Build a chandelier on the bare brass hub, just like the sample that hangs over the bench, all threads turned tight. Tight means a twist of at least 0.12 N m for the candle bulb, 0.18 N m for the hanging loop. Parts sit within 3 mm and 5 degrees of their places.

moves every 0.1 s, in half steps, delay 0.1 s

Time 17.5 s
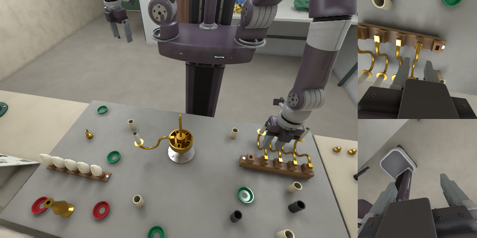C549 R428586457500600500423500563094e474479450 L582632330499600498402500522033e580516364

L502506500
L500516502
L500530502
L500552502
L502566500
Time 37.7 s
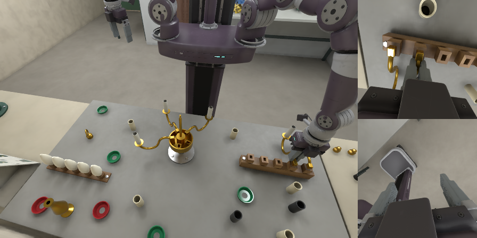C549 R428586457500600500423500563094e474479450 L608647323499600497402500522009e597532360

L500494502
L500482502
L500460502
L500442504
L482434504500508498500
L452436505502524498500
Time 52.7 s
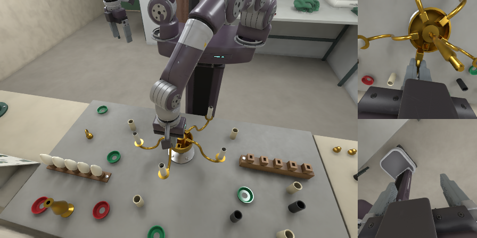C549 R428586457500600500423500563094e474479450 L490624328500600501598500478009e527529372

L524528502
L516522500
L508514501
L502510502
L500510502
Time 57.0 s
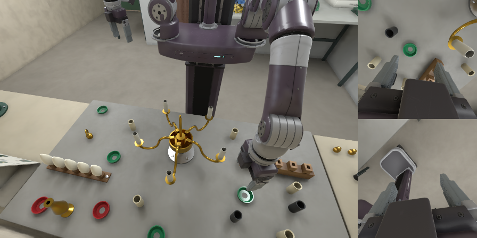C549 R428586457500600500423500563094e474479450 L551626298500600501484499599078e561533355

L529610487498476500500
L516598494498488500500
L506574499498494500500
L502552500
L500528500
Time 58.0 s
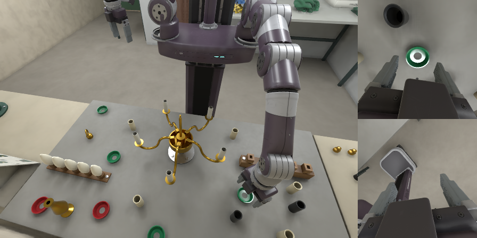C549 R428586457500600500423500563094e474479450 L558654294500600501462499592078e565559351

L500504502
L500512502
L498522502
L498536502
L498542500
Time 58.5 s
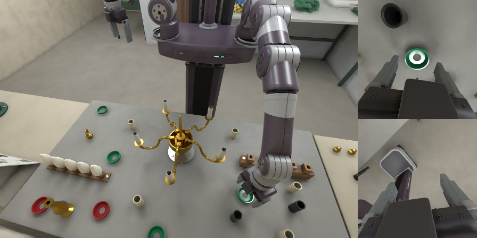C549 R428586457500600500423500563094e474479450 L558656294500600501462499592078e565561351

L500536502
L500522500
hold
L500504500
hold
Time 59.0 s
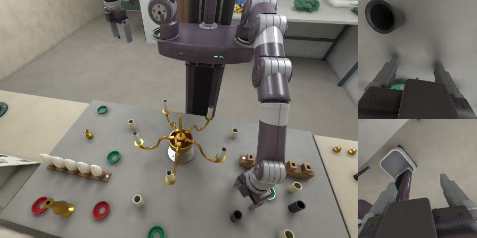C549 R428586457500600500423500563094e474479450 L558663294500600501462499592078e565570352

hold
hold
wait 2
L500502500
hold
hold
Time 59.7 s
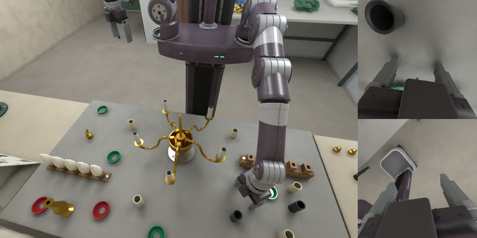C549 R428586457500600500423500563094e474479450 L558663294500600501462499592078e565570352

L500500500
hold
L500494502
L500484502
L500470502
L502458500
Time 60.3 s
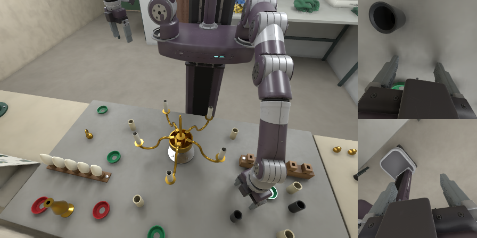C549 R428586457500600500423500563094e474479450 L557661294500600500462500592078e565568352

L502458500
L502470502
L500484502
hold
hold
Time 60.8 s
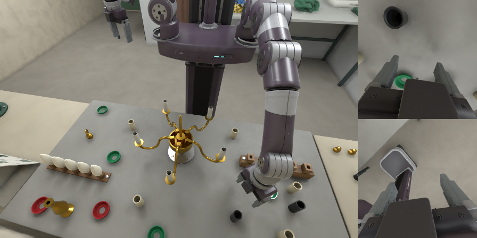C549 R428586457500600500423500563094e474479450 L557653294500600500462500592078e565558351

hold
L508494501500488500500
L518486502500472498500
L535486505500446498500
L551492509500424500500
L559500510500410500500
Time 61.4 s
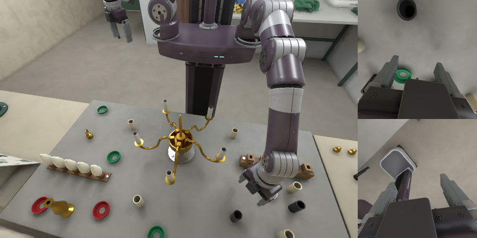C549 R428586457500600500423500563094e474479450 L561651294500600500444500583078e567555351

L561504510500404500500
L561506510500404498500
L557510510500412498500
L543512508500436500500
L531512505500460500500
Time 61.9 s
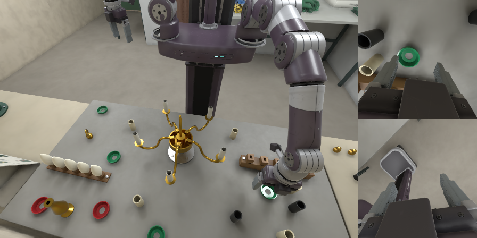C549 R428586457500600500423500563094e474479450 L576652297500600500401500515078e576553351

L516508502500480500500
hold
hold
hold
hold
L500510502
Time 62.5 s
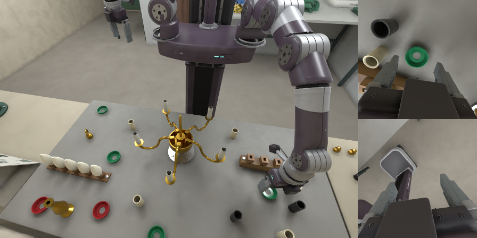C549 R428586457500600500423500563094e474479450 L581653297500600500400500496078e578554351

L500520502
L502536500
L502544500
L502540502
L500528502
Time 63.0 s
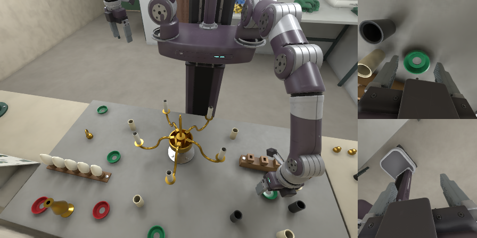C549 R428586457500600500423500563094e474479450 L581660297500600501400500496078e579560351

hold
hold
L500502502
hold
L500502500500500500460
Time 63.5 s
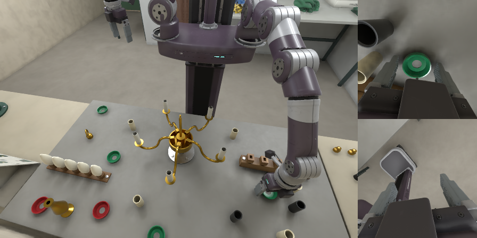C549 R428586457500600500423500563094e474479450 L581663297500600500400500496078e578564351

L500500500500500500460
L500502502500500500460
L500502502500500500490
L500500502500500500490
L500490500500500500490
L496474498498502500500
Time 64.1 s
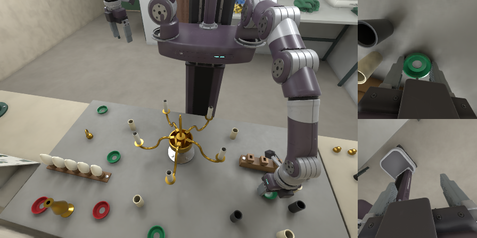C549 R428586457500600500423500563094e474479450 L581663297500600501400500496055e578564351

L480452498500506500500
L461432496500510500500
L441420496500514500500
L426412499500518500500
L418412504502520500500
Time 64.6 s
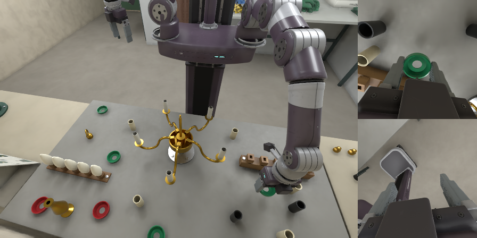C549 R428586457500600500423500563094e474479450 L571647296500600499400500504055e574551351

L415414510502522500500
L413416519502522500500
L414420529502522502500
L416424542502522502500
L417430552502522500500
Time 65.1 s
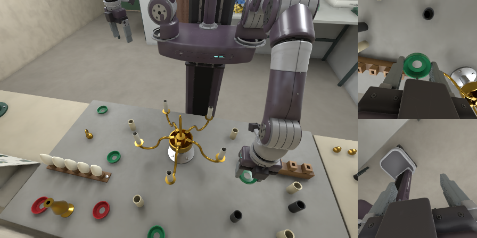C549 R428586457500600500423500563094e474479450 L549625301500600500403500523055e561532356

L425442556502518500500
L439458554502512502500
L458480542502508502500
L476496526500506500500
L491504513
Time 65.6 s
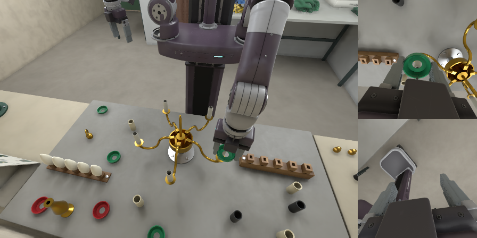C549 R428586458500600500423500563094e474479450 L534614312500600500406500534055e552517365

hold
hold
L505506514502500500500
L511514525
L513520531502500500500
L515522531
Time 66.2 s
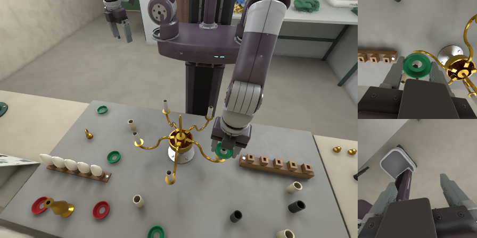C549 R428586457500600500423500563094e474479450 L533616316501600501406500535055e552516366

L510520521502500500500
L505516510
L500512502
L500510502
L500508502
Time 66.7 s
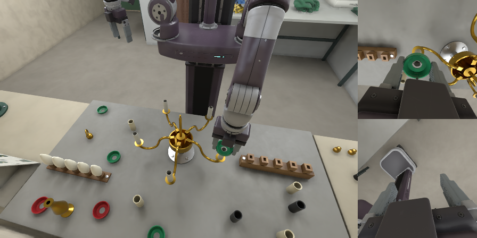C549 R428586457500600500423500563094e474479450 L535620320501600502406500535055e552517366

L502508502
hold
hold
hold
L500512502
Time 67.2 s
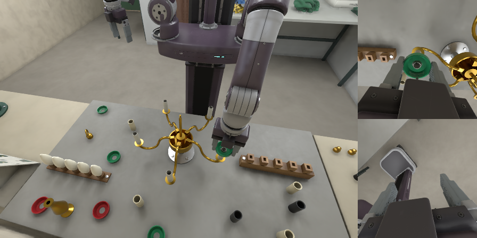C549 R428586457500600500423500563094e474479450 L535622320501600502406500535055e552518366

L500524502
L500538502
L500546502
L500548502
L500544502
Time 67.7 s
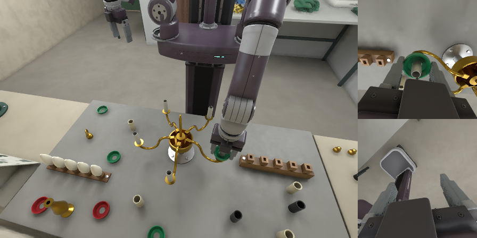C549 R428586457500600500423500563094e474479450 L535630320501600502406500535055e551523364

L500534504
L500520502
L502510502
hold
hold
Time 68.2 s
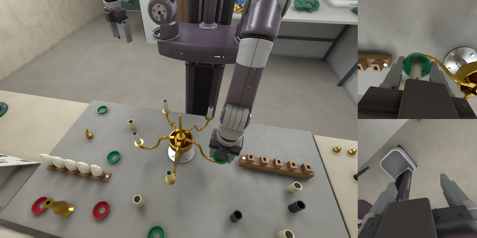C549 R428586457500600500423500563094e474479450 L535636320501600502406500535055e550528362

hold
L502504502500500500515
hold
hold
L500500502
L500492502
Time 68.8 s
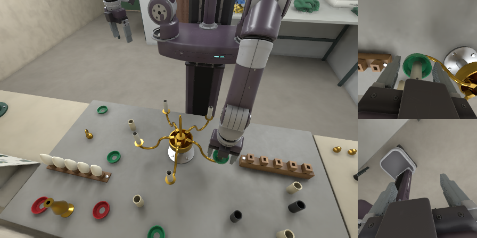C549 R428586457500600500423500563094e474479450 L535636320501600502406500535070e550528362

L500480502
L504458500500498500500
L510430497
L531418489500492500497
L564424480500486500500
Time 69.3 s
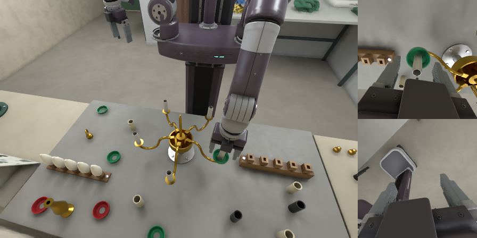C549 R428586457500600500423500563094e474479450 L536625320500600501406500534070e551521364

L596454470500480500492
L613494465500476498500
L619526462500472498493
L617542462500470500500
L615550465498470500500
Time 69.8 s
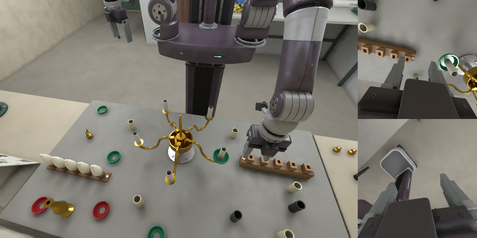C549 R428586457500600500423500563094e474479450 L561620311500600502401500514052e565517362

L615552465498470498500
L615552465498470498500
L615556465498472498500
L607558467498476498497
L594558471498480498497
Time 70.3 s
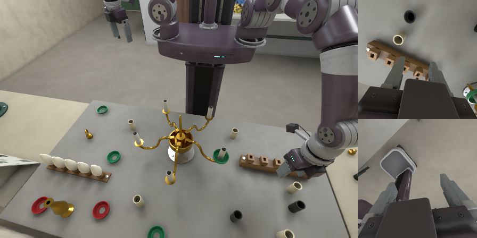C549 R428586457500600500423500563094e474479450 L590633302500600501401500489052e582532355

L570550479498484498500
L541540488
L520526496498496498500
L506514499
hold
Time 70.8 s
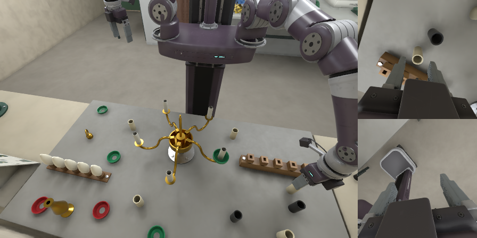C549 R428586457500600500423500563094e474479450 L603643298500600501402500480049e591547353

L500502502498500500500
hold
hold
L498512502
L496526504
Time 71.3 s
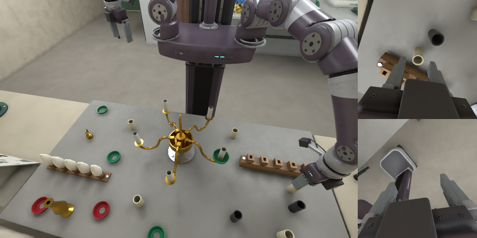C549 R428586457500600500423500563094e474479450 L603643298500600500402500479049e591547353

L496546504
L498556504
L498550502
L498536502
L500520502
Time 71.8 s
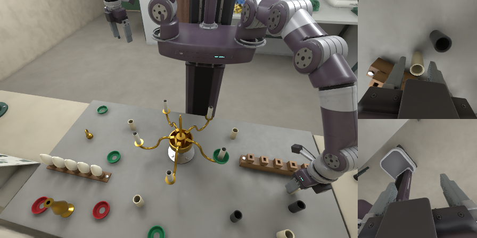C549 R428586457500600500423500563094e474479450 L603655298500600500402500479049e591556352

hold
hold
hold
L500500500500500500460
L500500500500500500460
L500500502500500500469
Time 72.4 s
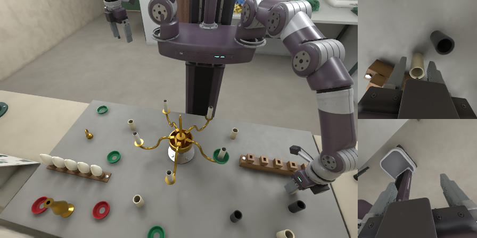C549 R428586457500600500423500563094e474479450 L603656298500600500402500479046e591559353

hold
L498494502
L498482500
L488464503500504500500
L469444509500508500500
